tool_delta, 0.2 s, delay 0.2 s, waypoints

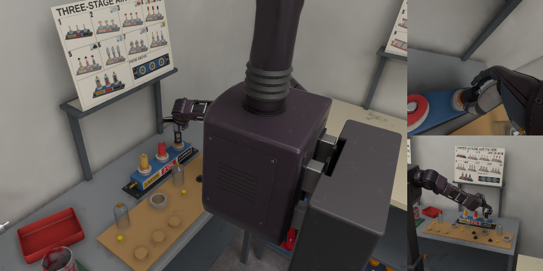R -90 739 1044, 0 100 0, -14 0 99, 39, tips 13 13 104, 20 65 105, 5 65 105, -9 34 55, -18 33 49. Base. Camera 852, 1 58 82, 100 -2 0

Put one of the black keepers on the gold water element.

R497493452500500501501t500500500i500501500m500500500r500500500l501500500 B501501500
